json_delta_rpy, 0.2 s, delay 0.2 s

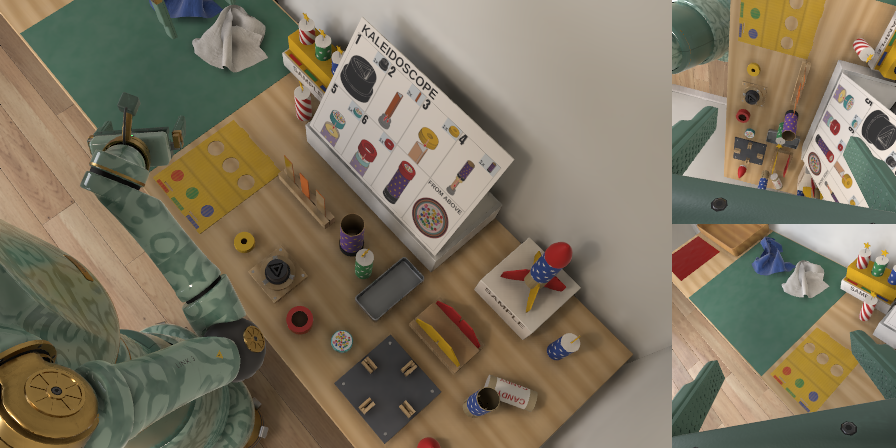R 371 107 466, 51 57 -64, 75 -67 0, 110. L 572 180 509, -10 -24 -97, 99 -11 -7, 110. Base. Camera 198 -502 1416, 26 25 -93, 69 -72 -1

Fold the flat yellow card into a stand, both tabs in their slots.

{"right": {"position": {"x": 0.6, "y": 0.0, "z": -17.7}}, "left": {"position": {"x": 0.1, "y": -0.6, "z": -17.6}}}
